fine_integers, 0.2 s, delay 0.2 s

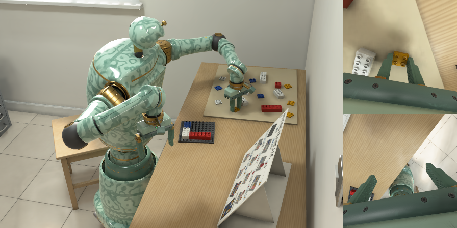R 404 -411 234, 1 0 -100, -55 -83 -1, 110. L 494 245 24, 0 1 -100, -49 -87 -1, 31. Base. Camera 971 -1417 1144, -37 74 -56, 91 42 -5
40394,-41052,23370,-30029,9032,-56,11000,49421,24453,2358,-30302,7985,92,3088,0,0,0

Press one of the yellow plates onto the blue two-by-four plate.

40394,-41052,23364,-30029,9031,-55,11000,48890,23726,3898,-30250,8186,103,2038,18,21,-5
